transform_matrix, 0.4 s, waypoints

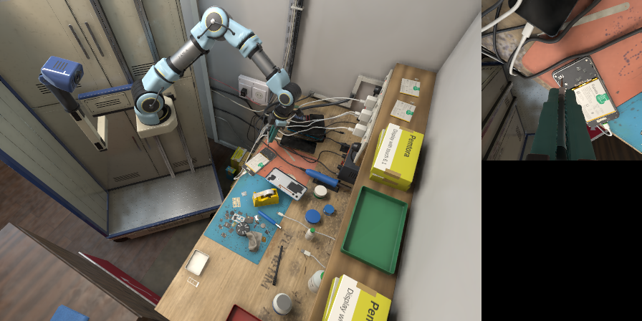R 626 -373 86, -22 2 -97, -15 -99 1, 7. Camera 317 -1052 970, 14 56 -82, 96 -28 -3
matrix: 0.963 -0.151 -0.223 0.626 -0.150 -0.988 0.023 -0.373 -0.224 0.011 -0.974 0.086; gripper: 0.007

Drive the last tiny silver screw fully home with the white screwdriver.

matrix: 0.951 0.215 -0.221 0.620 0.208 -0.977 -0.053 -0.359 -0.227 0.004 -0.974 0.079; gripper: 0.000
